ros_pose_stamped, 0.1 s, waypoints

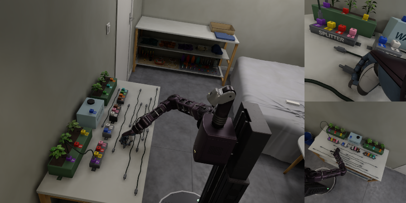R 524 -123 -3, 3 45 -89, 100 -7 0, 0, tips 15 31 89, 16 47 89, 6 37 57, -8 34 51, -17 33 47. Base. Camera 352 900 1075, 3 -82 -57, -99 -12 12
pose: {position: {x: 0.5238, y: -0.1234, z: -0.0032}, orientation: {x: -0.711, y: -0.665, z: -0.170, w: 0.157}}
gripper: {position: 0.0000}
thumb: {thumb_x: 0.0146, thumb_y: 0.0305, thumb_z: 0.0888}
index: {index_x: 0.0158, index_y: 0.0469, index_z: 0.0890}
middle: {middle_x: 0.0057, middle_y: 0.0365, middle_z: 0.0572}
ring: {ring_x: -0.0078, ring_y: 0.0337, ring_z: 0.0513}
little: {little_x: -0.0172, little_y: 0.0329, little_z: 0.0468}
base: {forward: 0.0000, left: 0.0000, turn_left: 0.000}

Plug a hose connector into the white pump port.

pose: {position: {x: 0.5244, y: -0.1283, z: 0.0268}, orientation: {x: -0.707, y: -0.667, z: -0.170, w: 0.161}}
gripper: {position: 0.0001}
thumb: {thumb_x: 0.0156, thumb_y: 0.0359, thumb_z: 0.0868}
index: {index_x: 0.0169, index_y: 0.0419, index_z: 0.0880}
middle: {middle_x: 0.0058, middle_y: 0.0365, middle_z: 0.0536}
ring: {ring_x: -0.0078, ring_y: 0.0337, ring_z: 0.0493}
little: {little_x: -0.0172, little_y: 0.0329, little_z: 0.0442}
base: {forward: 0.0000, left: 0.0001, turn_left: 0.000}
